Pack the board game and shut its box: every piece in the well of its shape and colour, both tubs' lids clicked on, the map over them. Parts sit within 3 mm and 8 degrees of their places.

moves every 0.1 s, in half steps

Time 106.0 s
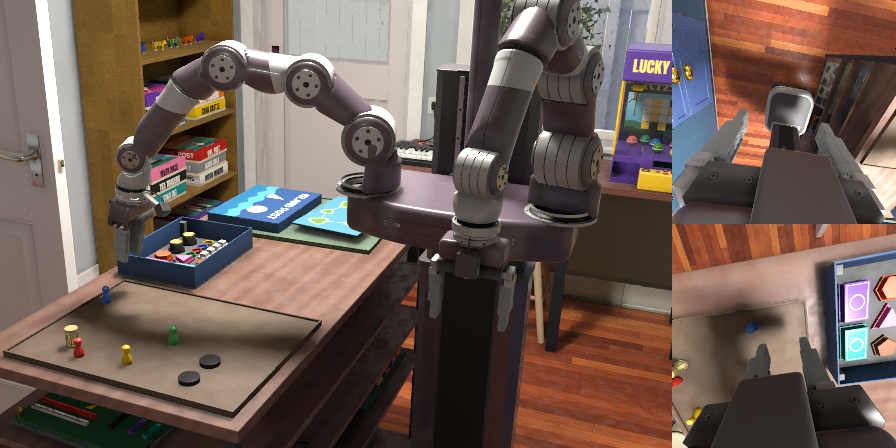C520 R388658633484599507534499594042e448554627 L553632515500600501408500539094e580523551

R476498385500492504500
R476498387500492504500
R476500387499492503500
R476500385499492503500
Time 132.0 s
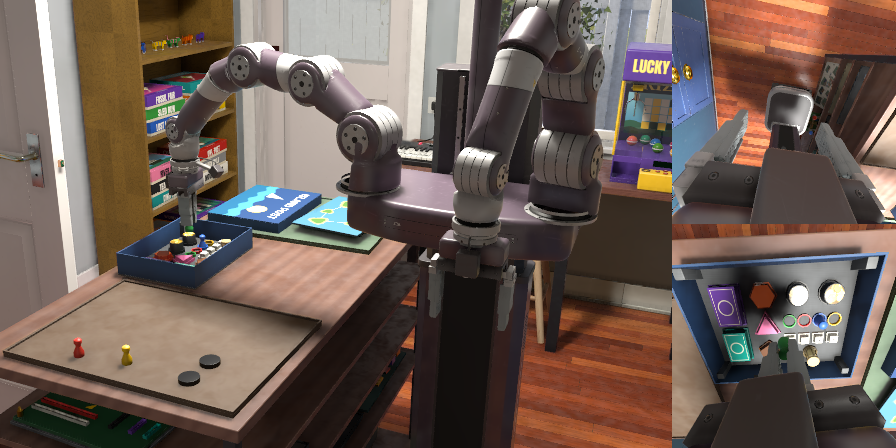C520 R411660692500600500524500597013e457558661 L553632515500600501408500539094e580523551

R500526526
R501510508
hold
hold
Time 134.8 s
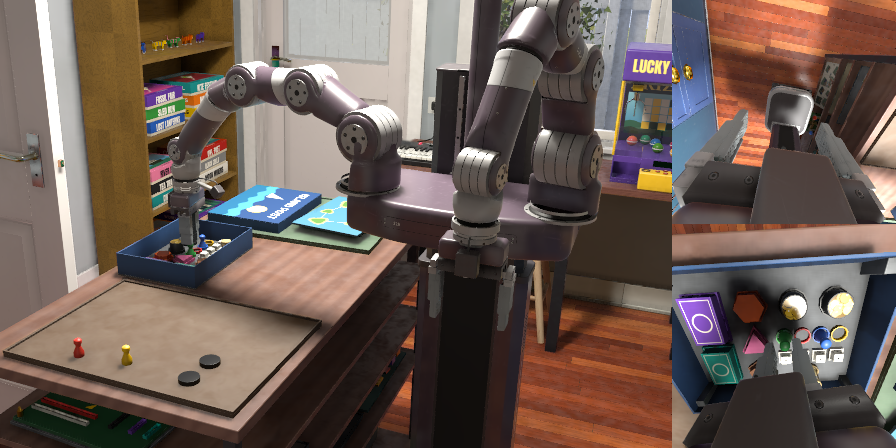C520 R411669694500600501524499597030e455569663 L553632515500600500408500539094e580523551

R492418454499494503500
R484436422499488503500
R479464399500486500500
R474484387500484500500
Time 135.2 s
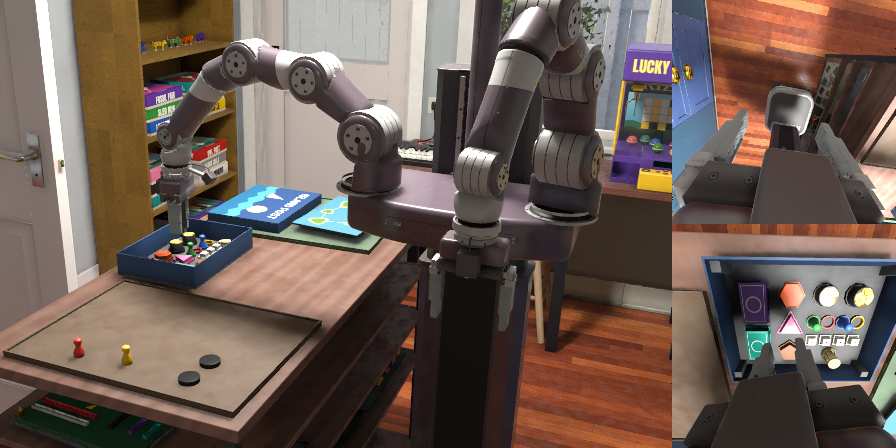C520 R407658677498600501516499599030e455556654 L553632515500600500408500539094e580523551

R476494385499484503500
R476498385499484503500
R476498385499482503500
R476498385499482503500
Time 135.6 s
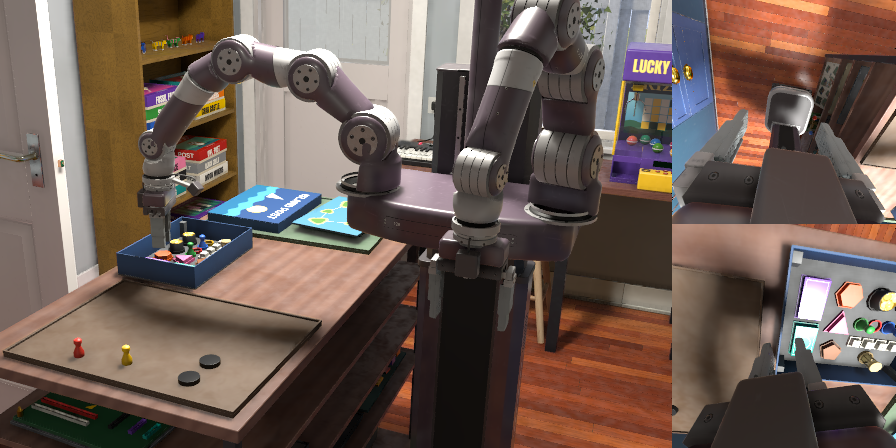C520 R401658653496600501504499600030e452552641 L553632515500600500408500539094e580523551

R476498385499484503500
R476500385499484503500
R476500385497484503500
R476500385497484503500
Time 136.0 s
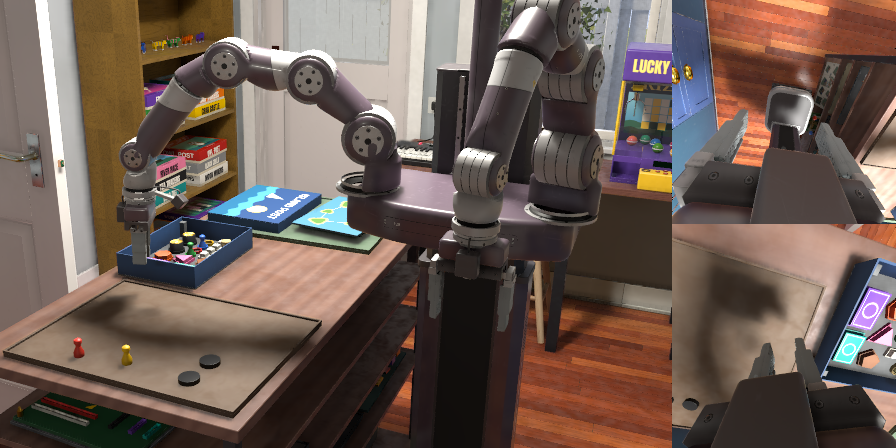C520 R396658629494600500493499600030e449552627 L553632515500600501408500539094e580523551

R476500385497484503500
R474498386500484504500
R474498386500482504500
R474500386497482503500
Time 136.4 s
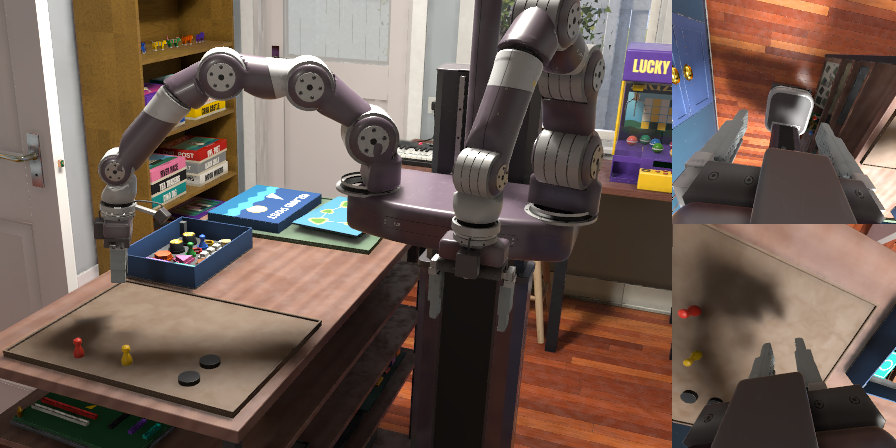C520 R390658605492600500481499598030e447555613 L553632515500600501408500539094e580523551

R476500385497484503500
R476502385497484503500
R474504387497484503500
R474514387497484503500
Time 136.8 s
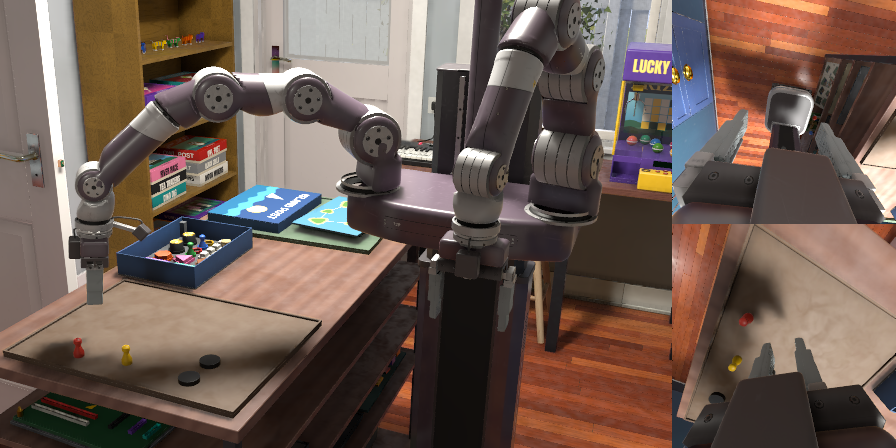C520 R385659582491600498470499595030e446563601 L553632515500600501408500539094e580523551

R477526393497484503500
R483538421499488503500
R490542452499492503500
R496528480
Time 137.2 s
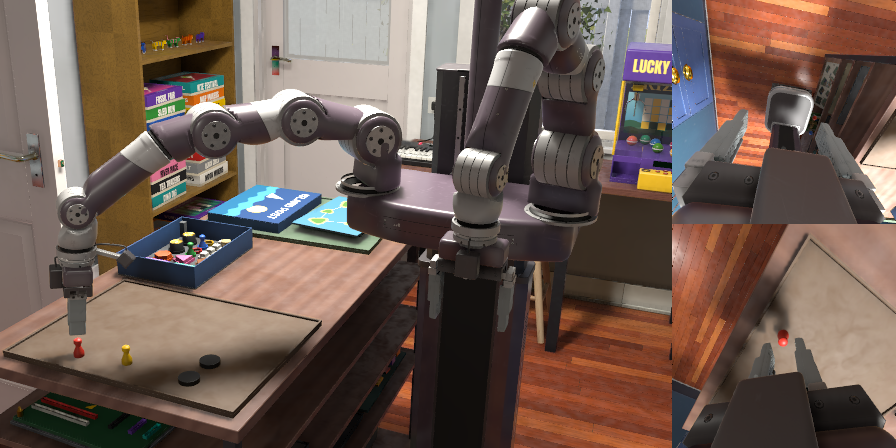C520 R381667567490599497463499593030e445577592 L553632515500600501408500539094e580523551

hold
hold
R503498501
R503500501
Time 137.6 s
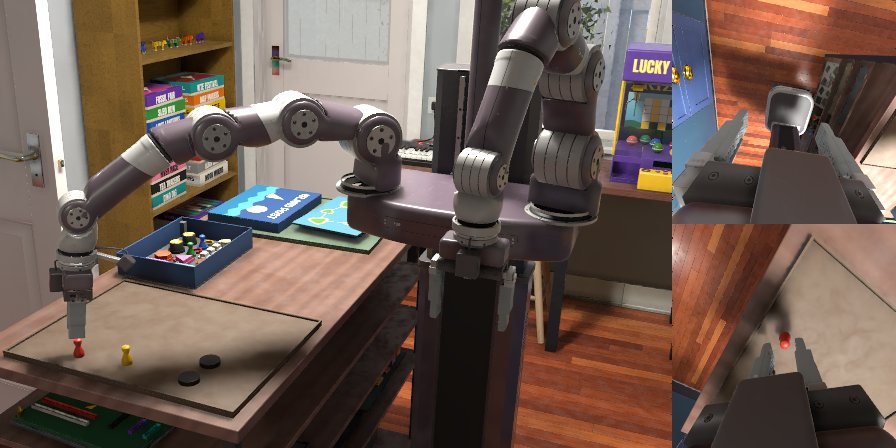C520 R381668567490599496463500593030e445579591 L553632515500600501408500539094e580523551

R503514501
R503526501
R503530501
R503524501
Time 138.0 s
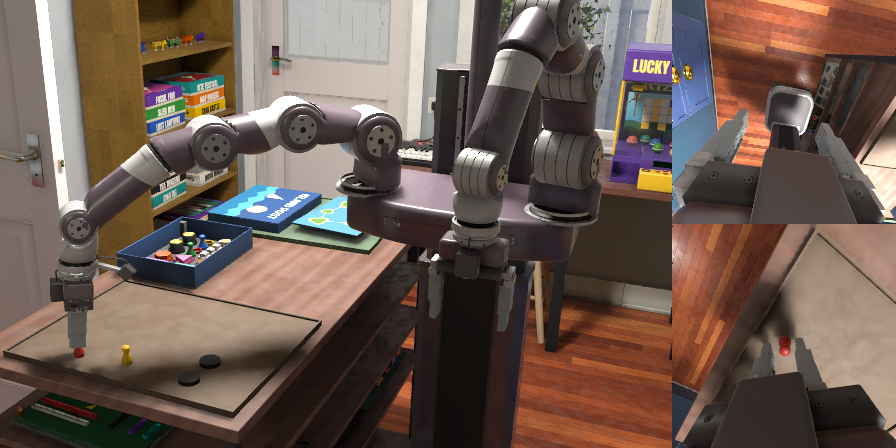C520 R381673566490599496463500593030e444583591 L553632515500600501408500539094e580523551

R503516501
R503506501
R503500501
hold
R503498501500500500470
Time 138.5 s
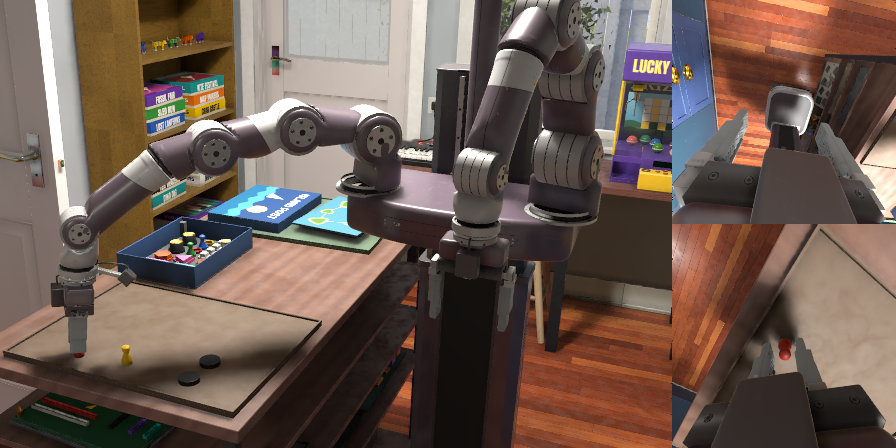C520 R381675567490599496463500593030e444585591 L553632515500600501408500539094e580523551

hold
hold
hold
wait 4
R505496502
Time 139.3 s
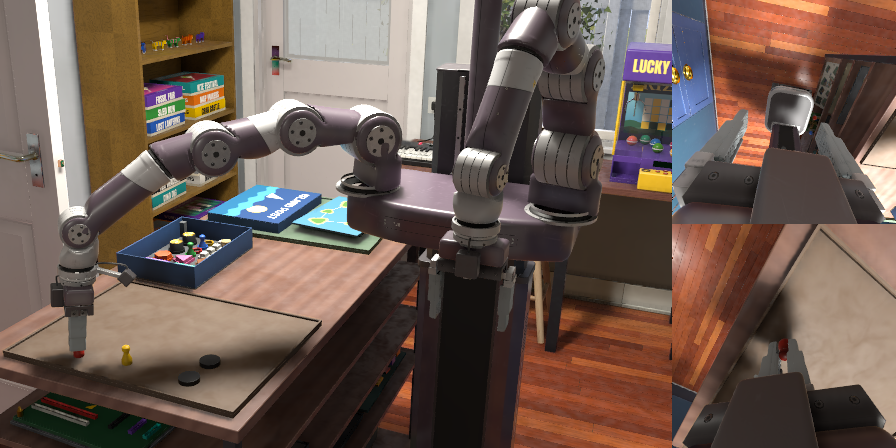C520 R381675567490599496463500593013e444586591 L553632515500600501408500539094e580523551

hold
R503496503
hold
hold
R503472501
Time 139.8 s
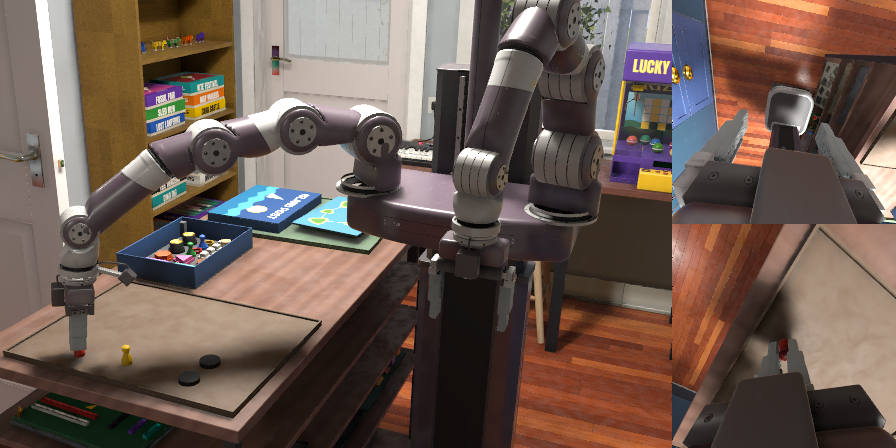C520 R381675567490599496463500593013e444585591 L553632515500600501408500539094e580523551

R503444503
R506414515500498500500
R513406532500496500500
R519418564500490500500
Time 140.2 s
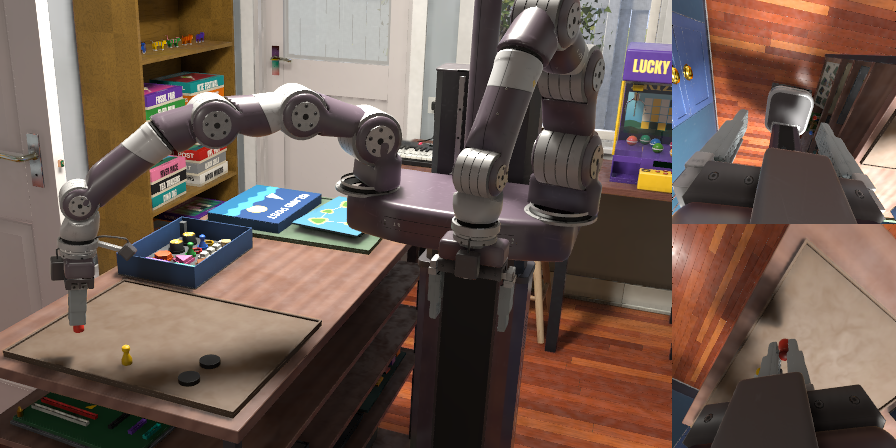C520 R382660570489599496461500592013e446570593 L553632515500600501408500539094e580523551

R526444591499486498500
R528470607501484497500
R530486613501484497500
R531496615502484499500
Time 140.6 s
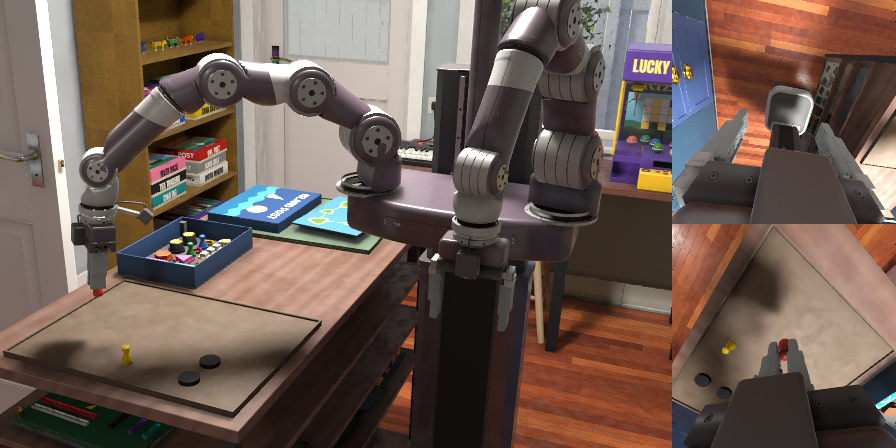C520 R387653590490599495452500588013e448556605 L553632515500600501408500539094e580523551

R531498615502482499500
R531498615502482499500
R531498615502482499500
R531500615500484500500
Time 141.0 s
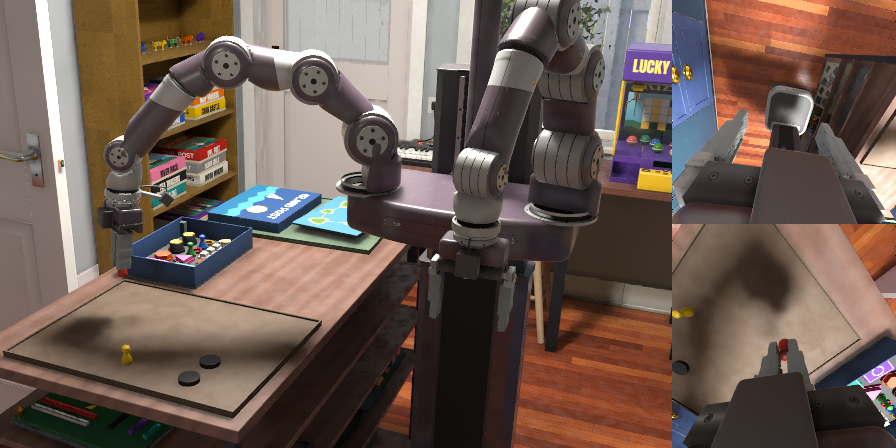C520 R392653613491599494441499581013e450550618 L553632515500600501408500539094e580523551

R530500613500484500500
R530500613502482499500
R531500615502482499500
R531498615502482499500
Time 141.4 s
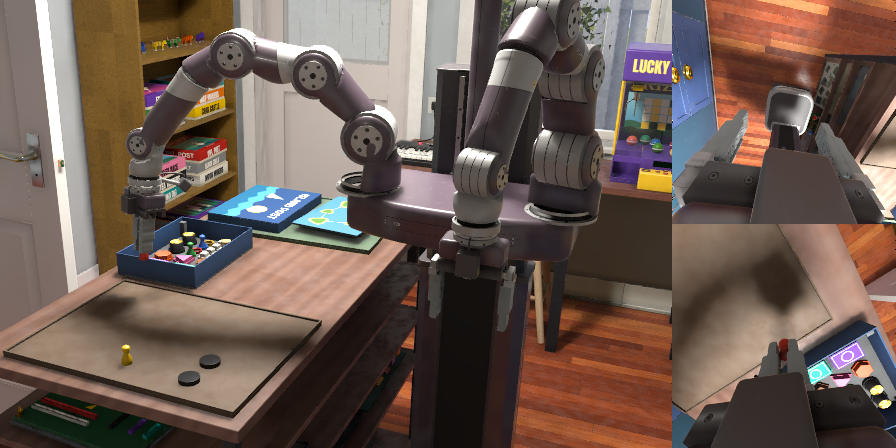C520 R398653636492599493431499573013e452548632 L553632515500600501408500539094e580523551

R531498615502484499500
R530500613502484499500
R528500614500482500500
R528500614500482500500
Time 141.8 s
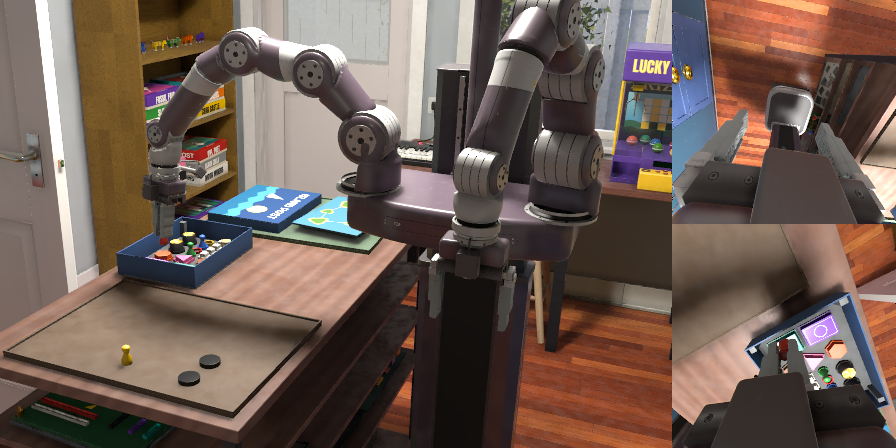C520 R404653659493599492423500564013e455549645 L553632515500600501408500539094e580523551

R531500615502484499500
R531502615503484501500
R528504614503482501500
R527512612502482499500
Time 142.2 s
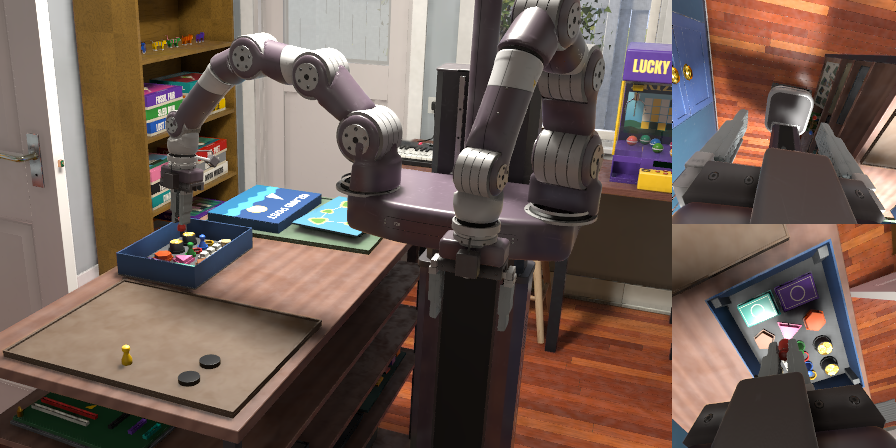C520 R409654683494599491416499554013e459554658 L553632515500600501408500539094e580523551

R527520605502484499500
R521534580501488502500
R514538551501492502500
R508526525
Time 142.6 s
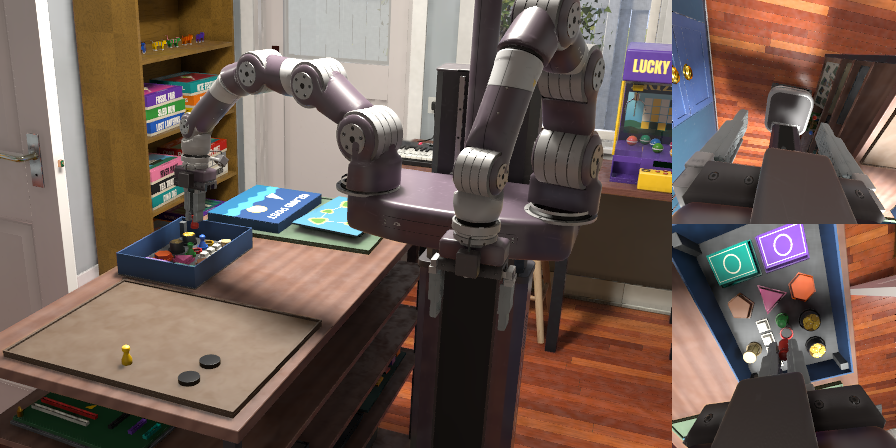C520 R413660700494599491411499546013e460564668 L553632515500600501408500539094e580523551

hold
hold
hold
hold
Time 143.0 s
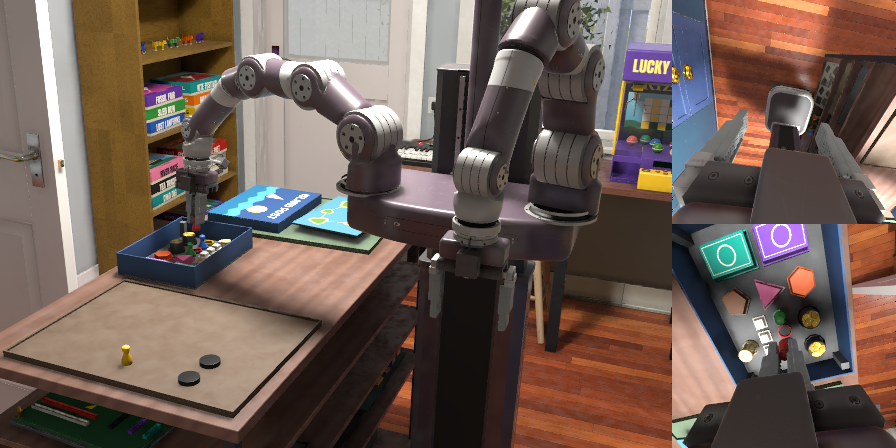C520 R414662701494599491411499546013e460565669 L553632515500600501408500539094e580523551

hold
R501500497
hold
R501498497
R499498498
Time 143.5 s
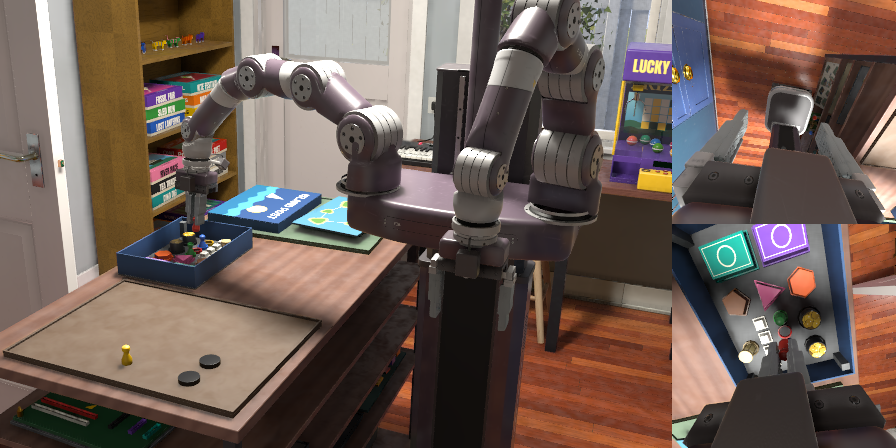C520 R413662701494599491411499546013e460565669 L553632515500600501408500539094e580523551

hold
R502498499
R502506499
R504524499
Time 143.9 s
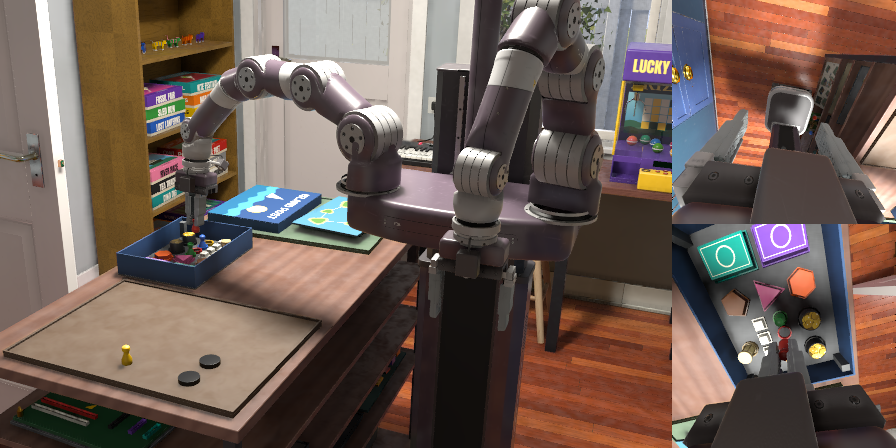C520 R413663701494599491411499546013e460566669 L553632515500600501408500539094e580523551

R504540499502500499500
R502546499
R502542499
R502532499
